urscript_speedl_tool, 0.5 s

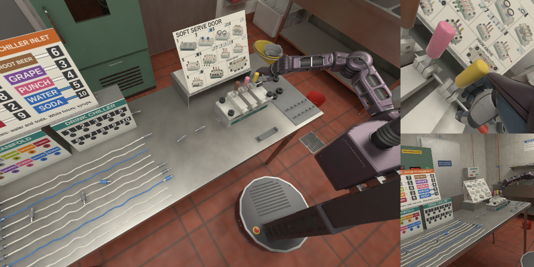R 346 748 783, 3 100 1, -59 1 81, 25, tips 13 21 104, 20 58 105, 6 58 105, -8 35 52, -18 34 47. Base. Camera 1703, 3 86 52, 100 -4 0

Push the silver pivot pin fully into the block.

speedl(in_tool([-0.021, -0.001, 0.002, 0.00, 0.00, 0.00]), a=5)
rq_move(165)
set_thumb([0.000, 0.002, 0.001])
set_index([0.000, 0.000, 0.000])
set_middle([0.000, 0.000, 0.000])
set_ring([0.000, -0.002, 0.004])
set_little([0.001, -0.002, 0.006])
set_base([0.000, 0.000, 0.000])
